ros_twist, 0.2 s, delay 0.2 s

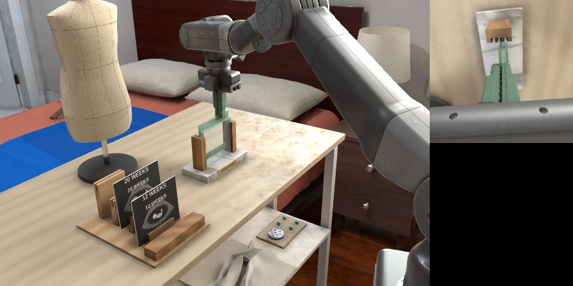R 604 -496 932, 0 0 -100, -95 31 0, 1. Camera 202 594 1374, 33 -85 -42, -94 -34 -4

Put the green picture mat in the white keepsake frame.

twist: {linear: {x: 0.001, y: 0.002, z: -0.002}, angular: {x: 0.00, y: 0.00, z: 0.00}}
gripper: {position: 0.000}
